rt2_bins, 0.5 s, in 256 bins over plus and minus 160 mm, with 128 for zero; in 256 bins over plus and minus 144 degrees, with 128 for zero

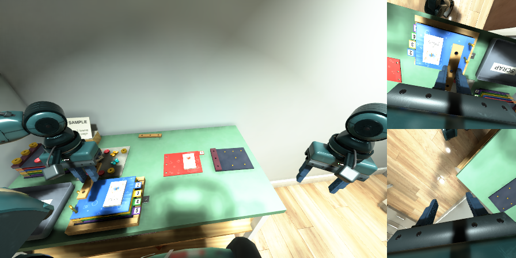R 434 -240 938, 1 0 -100, 16 99 0, 68. L 271 396 928, 0 0 -100, -41 91 0, 21. Base. Camera 113 24 1308, 76 22 -61, 28 -96 0

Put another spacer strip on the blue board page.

0 128 128 128 128 128 128 98 104 148 118 128 128 128 235 128 128 128
